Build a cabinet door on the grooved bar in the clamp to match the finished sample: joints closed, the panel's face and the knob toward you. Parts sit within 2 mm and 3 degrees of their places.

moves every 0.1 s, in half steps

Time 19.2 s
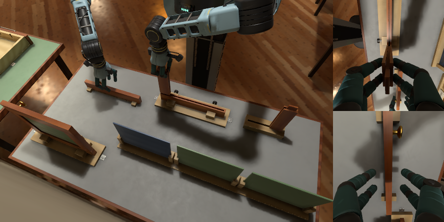C559 R418699417500600500539500592048t519468631i519532631m481532631r481468631e407612486 L487669404500600503460503408011t519513630i519485631m481486630r481513630e554586377

L504514501
L504514501502500502500
hold
L502498500
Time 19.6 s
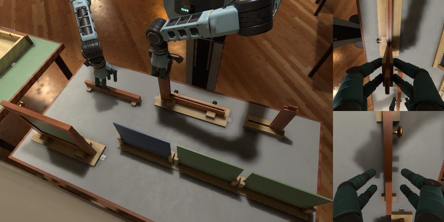C559 R418699417500600500539500592048t519468631i519532631m481532631r481468631e407612486 L487671404500600503460503408011t519513630i519485631m481486630r481513630e554587377

hold
hold
hold
L503498503
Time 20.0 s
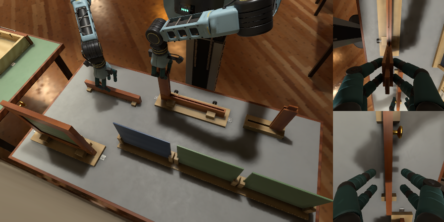C559 R418699417500600500539500592048t519468631i519532631m481532631r481468631e407612486 L487671404500600503460503408011t519513630i519485631m481486630r481513630e554587377

L503498503500500502500
Lt500471482i500543467m500543467r500459468
L502500502t500485493i500524488m500524488r500477488
L502502502t500501500i500499500m500499500r500501500
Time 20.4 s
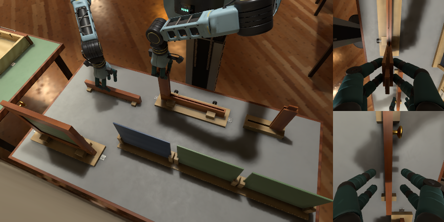C559 R418699417500600500539500592048t519468631i519532631m481532631r481468631e407612486 L487671404499600503460503408012t519513630i519484631m481485631r481514630e554586377

Lt500502500i500498500m500498500r500502500
L504500501t500504500i500496500m500496500r500504500
L504492501t500512500i500489500m500489500r500512500
L504478501t500518501i500484500m500484500r500518500
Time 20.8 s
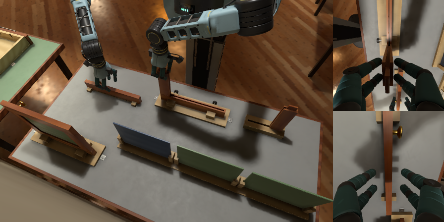C559 R418699417500600500539500592048t519468631i519532631m481532631r481468631e407612486 L487671404499600503460503408022t519518630i519480631m481480631r481519631e554587377

L504454501t500513501i500488500m500488500r500513500
L504428501i500494500r500507500
L511416498
L524420495
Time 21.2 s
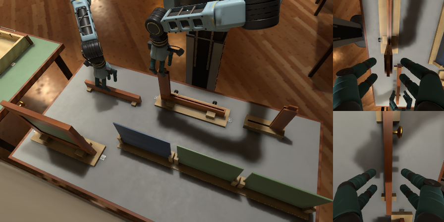C559 R418699417500600500539500592048t519468631i519532631m481532631r481468631e407612486 L487661404499600503460502408046t519531631i519469631m481469631r481531631e557583377

L551438482
L584462469
L613482459
L631496452498500498500
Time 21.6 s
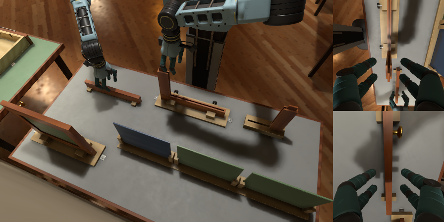C559 R418699417500600500539500592048t519468631i519532631m481532631r481468631e407612486 L501653399498600503460502408046t519531631i519469631m481468631r481531631e570579375

L638504449
L639510450498500498500
L639510450e648516507
L641512450
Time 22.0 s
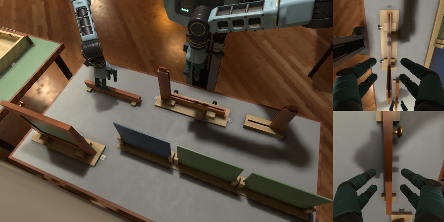C559 R418699417500600500539500592048t519468631i519532631m481532631r481468631e407612486 L522655390498600502460501408046t519531631i519469631m481468631r481531631e593580373

L641510450498500498500
L641510450
L641512450
L641512450
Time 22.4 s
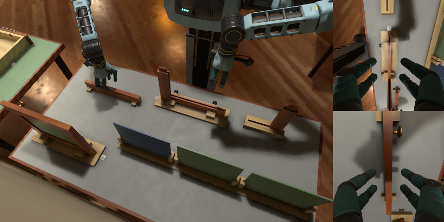C559 R418699417500600500539500592048t519468631i519532631m481532631r481468631e407612486 L542656382498600502460501408046t519531631i519469631m481468631r481531631e619587379

L641512450499498496500
L639512450
L639512450
L639512450
